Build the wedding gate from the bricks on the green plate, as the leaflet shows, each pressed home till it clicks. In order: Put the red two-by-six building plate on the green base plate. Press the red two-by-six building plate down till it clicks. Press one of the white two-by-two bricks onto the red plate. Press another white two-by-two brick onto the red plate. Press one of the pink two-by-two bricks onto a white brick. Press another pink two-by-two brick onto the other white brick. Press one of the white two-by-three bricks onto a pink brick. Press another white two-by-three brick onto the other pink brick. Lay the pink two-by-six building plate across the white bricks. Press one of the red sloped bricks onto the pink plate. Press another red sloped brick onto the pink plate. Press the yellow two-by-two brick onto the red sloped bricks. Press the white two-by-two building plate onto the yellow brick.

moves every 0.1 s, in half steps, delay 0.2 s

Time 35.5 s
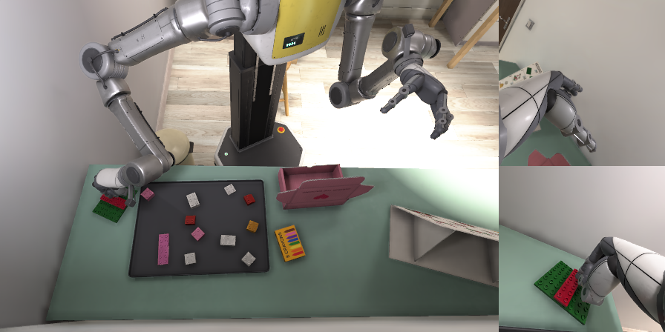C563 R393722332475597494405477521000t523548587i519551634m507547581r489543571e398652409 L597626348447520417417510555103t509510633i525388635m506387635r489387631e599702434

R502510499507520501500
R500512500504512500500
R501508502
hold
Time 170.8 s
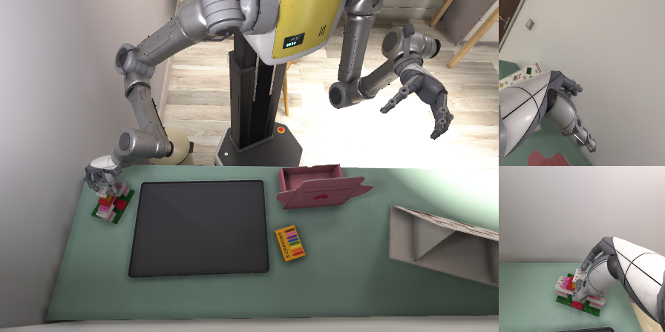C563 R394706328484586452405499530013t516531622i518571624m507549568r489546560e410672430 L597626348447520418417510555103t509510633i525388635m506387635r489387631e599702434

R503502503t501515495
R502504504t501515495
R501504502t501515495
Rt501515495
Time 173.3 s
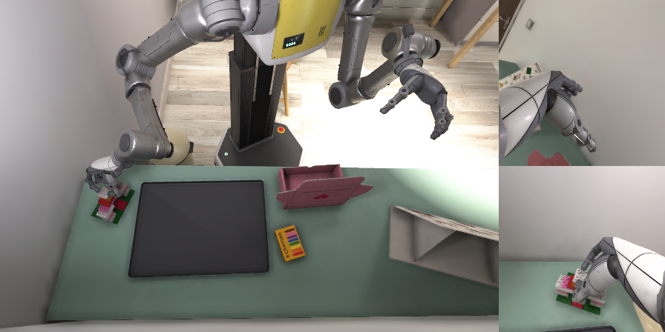C563 R394707328485586452405500530015t516529622i518572623m507549568r489546560e410673430 L597626348447520418417510555103t509510633i525388635m506387635r489387631e599702434

R498472505t499491500i499509500m500499506r500497507e489486500
R492454517t498490503i499510503m500500506r500498508e483476512
R482440534t498490505i499510506m500500507r500499506e482470528
R467440558m500500506r500500504e486466557
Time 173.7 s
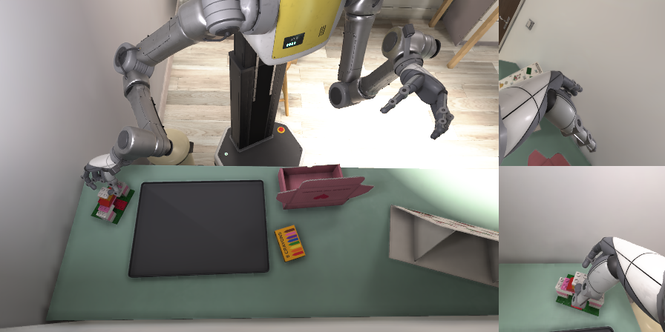C563 R394704328485586451405500530026t515522622i517580623m507548573r489544565e409671431 L597626348447520417417510555103t509510633i525388635m506387635r489387631e599702434

R458450573t499495503m500499505r500500503e492462576
R459458571e496464574
R469462558e497468558
R479472538t500501500
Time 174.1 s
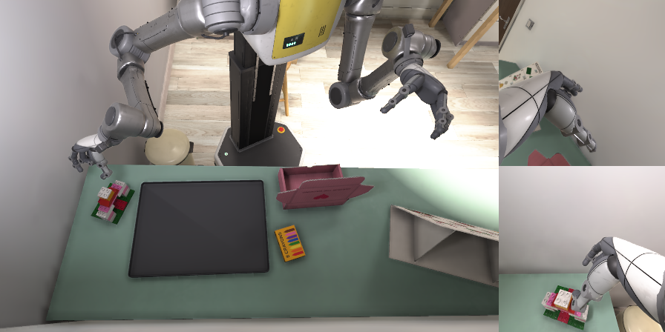C563 R387693340485586451405500530039t513513628i516588629m507547579r489543571e406664441 L597626349447520417417510555103t509510633i525388635m506387635r489387631e599702434

R487484525t500501500
R493492514
hold
hold
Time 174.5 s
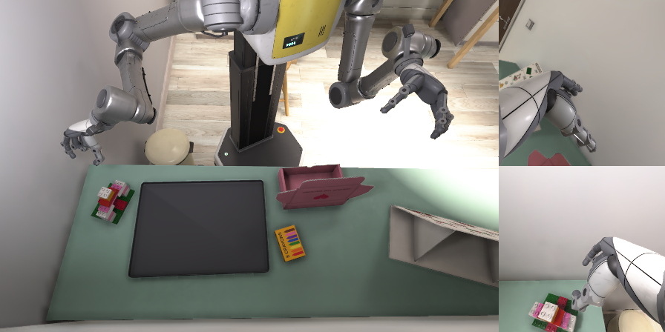C563 R383688347485586451405500530038t513513628i516588629m507547580r489543571e406660450 L597626348447520417417510555103t509510633i525388635m506387635r489387631e599702434

hold
hold
hold
hold
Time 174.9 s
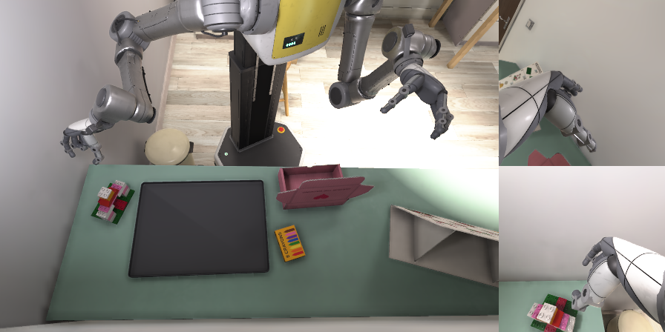C563 R383688347485586452405500530038t513513628i516588629m507547580r489543571e406659451 L597626348447520417417510555103t509510633i525388635m506387635r489387631e599702434

hold
hold
R501498502
hold
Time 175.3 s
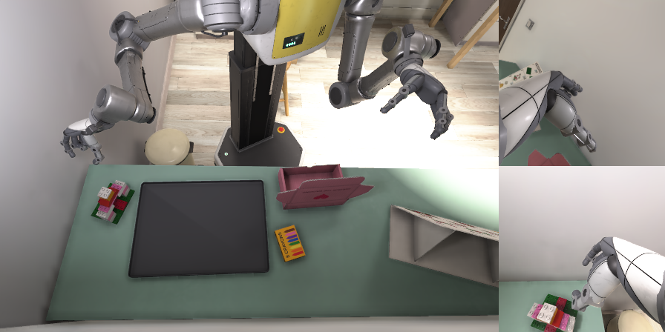C563 R383688347485586452405500531038t513513628i516588629m507547580r489543571e406659451 L597626348447520417417510555103t509510633i525388635m506387635r489387631e599702434

done
